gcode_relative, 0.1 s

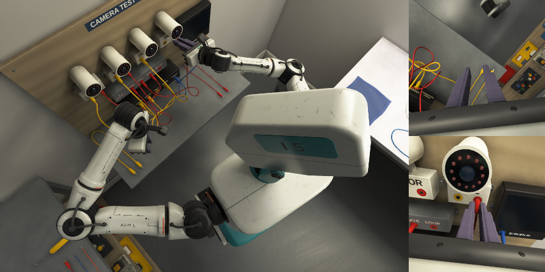R 697 -46 285, 91 22 -35, 23 -97 -1, 10. L 356 266 244, 0 1 -100, -85 53 0, 26. Base. Camera 54 242 1038, 27 -21 -94, -51 -86 4

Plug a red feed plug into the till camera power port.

T1 G91 G1 X2.4 Y0.3 Z-0.9 A0.0 B0.0 C0.0 S0.0
